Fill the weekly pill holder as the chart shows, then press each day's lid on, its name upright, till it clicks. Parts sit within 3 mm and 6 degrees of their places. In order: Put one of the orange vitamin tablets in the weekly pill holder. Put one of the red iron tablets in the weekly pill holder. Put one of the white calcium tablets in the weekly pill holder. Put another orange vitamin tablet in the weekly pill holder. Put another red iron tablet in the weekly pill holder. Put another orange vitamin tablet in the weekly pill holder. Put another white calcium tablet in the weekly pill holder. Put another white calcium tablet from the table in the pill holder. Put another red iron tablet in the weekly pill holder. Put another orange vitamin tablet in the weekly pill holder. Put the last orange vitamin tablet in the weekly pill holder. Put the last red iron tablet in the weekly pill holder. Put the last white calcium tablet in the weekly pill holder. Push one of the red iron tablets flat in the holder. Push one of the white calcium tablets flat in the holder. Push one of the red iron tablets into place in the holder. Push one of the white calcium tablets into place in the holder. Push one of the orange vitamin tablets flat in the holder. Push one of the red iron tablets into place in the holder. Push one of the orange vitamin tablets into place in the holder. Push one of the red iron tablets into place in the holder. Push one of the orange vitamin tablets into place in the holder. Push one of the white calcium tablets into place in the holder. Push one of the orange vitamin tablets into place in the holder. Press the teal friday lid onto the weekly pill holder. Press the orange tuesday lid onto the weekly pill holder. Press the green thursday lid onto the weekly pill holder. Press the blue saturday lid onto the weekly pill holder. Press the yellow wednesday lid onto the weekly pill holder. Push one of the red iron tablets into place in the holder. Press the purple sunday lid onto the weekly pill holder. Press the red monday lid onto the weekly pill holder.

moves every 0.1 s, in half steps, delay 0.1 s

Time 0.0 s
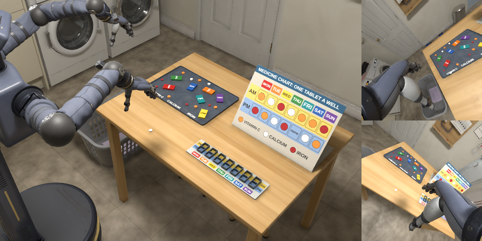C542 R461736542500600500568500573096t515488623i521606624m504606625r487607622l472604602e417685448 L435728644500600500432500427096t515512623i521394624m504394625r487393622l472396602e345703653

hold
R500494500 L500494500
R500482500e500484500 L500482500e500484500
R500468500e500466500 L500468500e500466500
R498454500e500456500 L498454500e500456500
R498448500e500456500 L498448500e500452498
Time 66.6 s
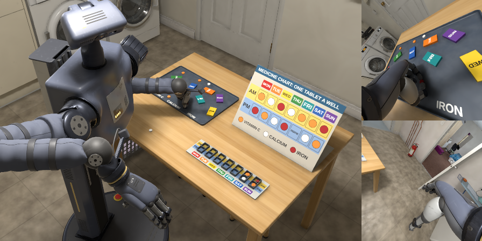C542 R479713402500600500594500467096t515488623i521606624m504606625r487607622l472604602e376662404 L509810625500600500480500402002t518466606i518442607m506456568r491459561l479460555e423765609

L500496500
L500490500
L500484498
L504476488500506500500t500498499i500502500
L513470472500514500500
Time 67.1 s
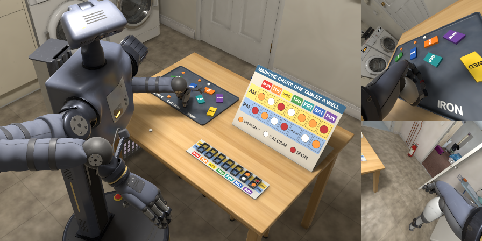C542 R479713402500600500594500467096t515488623i521606624m504606625r487607622l472604602e376662404 L509808625500600500480500402002t518466606i518442607m506456568r491459561l479460555e423765609

L524468441500526500500
L535468412500538500500e528502517
L541478395500548500500e540506519
L545492388500552500500i501503499e547512512
L549498386498552500500e556516503
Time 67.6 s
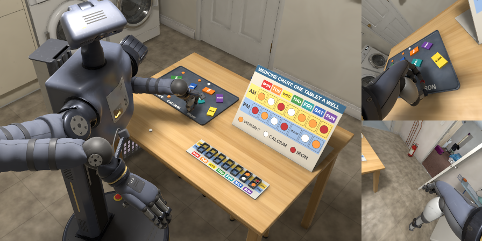C542 R479713402500600500594500467096t515488623i521606624m504606625r487607622l472604602e376662404 L517801604500600501450501414002t518466606i518442608m506456568r491459561l479460555e429765613

L551500387498552500500e565518499
L555500387500554500500e574520494
L561500390500554500500t500496499i500503498r499499499e581520489
L568500394498554502500m500500499l500500499e586518484
L571502398498554502500e590514480
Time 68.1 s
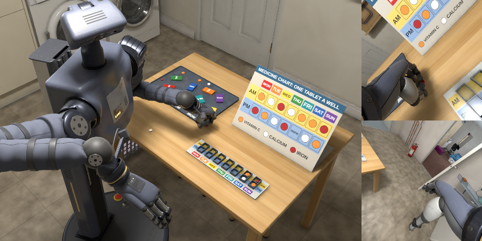C542 R479713402500600500594500467096t515488623i521606624m504606625r487607622l472604602e376662404 L532801574500600501414501448002t518466606i519443608m506456568r490459561l479460555e447771612

L575502399498552500500m500500498r500500499e591510476
L573500399498552500500r500500499
L560498392498554500500
L543500385498554500500
L519500382498552500500
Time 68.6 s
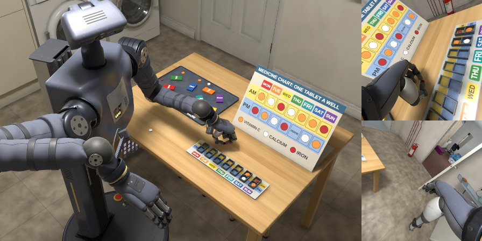C542 R479713402500600500594500467096t515488623i521606624m504606625r487607622l472604602e376662404 L550801546500600501400500495001t518466607i518442608m506456566r490459559l478460554e471773604

L498500386498548500500
L488500413498538500500
L487500445496524499500
L492500474496512499500
Lt500497499m500500501
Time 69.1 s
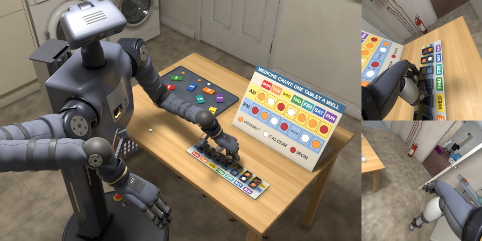C542 R479713402500600500594500467096t515488623i521606624m504606625r487607622l472604602e376662404 L549801523500600500404500529001t518466607i518442608m506456566r490459559l478460554e481774595

hold
Lr500500501
Lm500500501
hold
L500500500
hold
L500502500
L500512500
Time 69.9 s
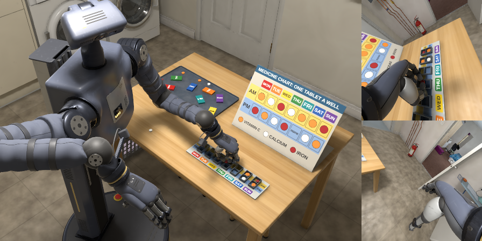C542 R479713402500600500594500467096t515488623i521606624m504606625r487607622l472604602e376662404 L549801523500600500405500530001t518466607i518443608m506457568r490459560l478460554e481774595

L498524500
L498524498
L500518498t500498499i500502499l500500501
L500510500t500499500i500501500l500500501
Lt500501500i500499500l500500499
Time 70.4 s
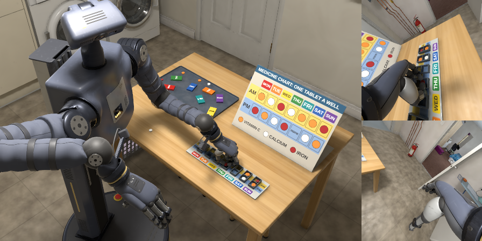C542 R479713402500600500594500467096t515488623i521606624m504606625r487607622l472604602e376662404 L549806522500600500405500530001t518466607i518443608m506457568r490459560l478460554e480775595

Lt500503500i500498500l500500499
Lt500504500i499496500
Li499495500m500500502r500500502l500500502
Lt500502500l501501503
Lm500500505l501502503
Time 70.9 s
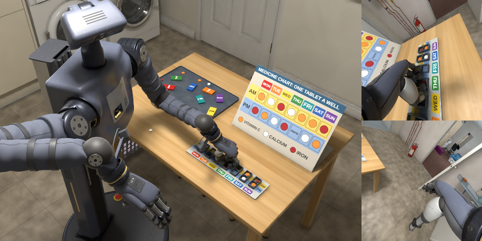C542 R479713402500600500594500467096t515488623i521606624m504606625r487607622l472604602e376662404 L549806522500600500405500530007t517469607i518439608m506456568r490459561l478460554e479775595

Lm500500505r500500502l501501503
Lm500501503r500500502
Lm500500502r500500502
Ll500500501
Lr500501501l500500501
L500498500t500502500i500498500r500501501
L500492500
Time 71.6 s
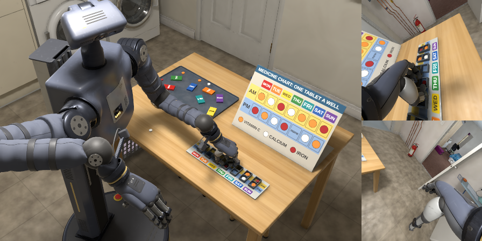C542 R479713402500600500594500467096t515488623i521606624m504606625r487607622l472604602e376662404 L549806522500600500405500530008t517470607i518437608m506457574r490459565l479461559e479775595

L500484502
L498478514r500500501
L497474528
L493482556502502500500e493480554
L489494581e481470580
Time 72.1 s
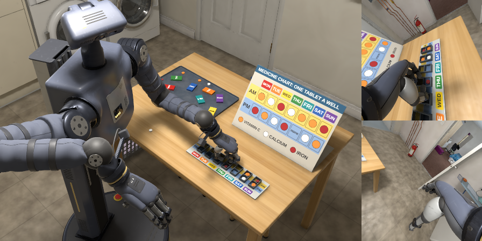C542 R479713402500600500594500467096t515488623i521606624m504606625r487607622l472604602e376662404 L548801525500600500404501530011t517472607i518435608m506457574r490460566l479461559e480774597

L488500599500502500500e466462596
L484502607
L484500611500504502500
L484500611
L486500609500504500500
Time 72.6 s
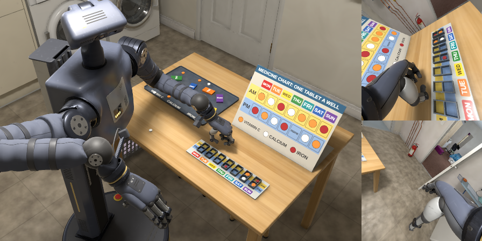C542 R479713402500600500594500467096t515488623i521606624m504606625r487607622l472604602e376662404 L545801551500600500405500532011t517472607i518435608m506457574r490460566l479461559e471762622

L486502609
L484500609500502500500
L484500609500502500500
L485500605502504500500
L486500599
